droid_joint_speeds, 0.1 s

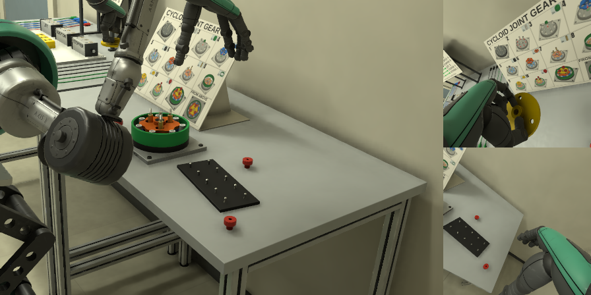R joints 21 82 44 116 92 -111 21, 343 -415 1213, 0 0 -100, 100 0 0, 96, tips 15 -12 123, 21 106 124, 4 106 125, -13 107 122, -28 104 102. L joints 130 60 -106 120 72 -92 85, 491 238 1066, 0 3 -100, -88 -48 -1, 10, tips 18 -30 106, 18 -63 108, 6 -45 63, -10 -43 56, -22 -42 51. Torso joints 234. Base. Camera -217 -1182 1469, 56 71 -41, 80 -59 7

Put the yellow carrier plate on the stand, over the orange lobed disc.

[0.00, 0.00, 0.00, 0.00, 0.00, 0.00, 0.00, 0.00, 0.000, 0.000, 0.000, 0.000, 0.000, 0.000, 0.000, 0.000, 0.000, 0.000, 0.000, 0.000, 0.000, 0.000, 0.000, -0.26, -0.63, 0.09, -0.06, -0.04, -0.05, 0.54, 1.00, 0.000, 0.000, 0.000, 0.000, 0.000, 0.000, 0.000, 0.000, 0.000, 0.000, 0.000, 0.000, 0.000, 0.000, 0.000, 0.000, 0.000, 0.000, 0.00]
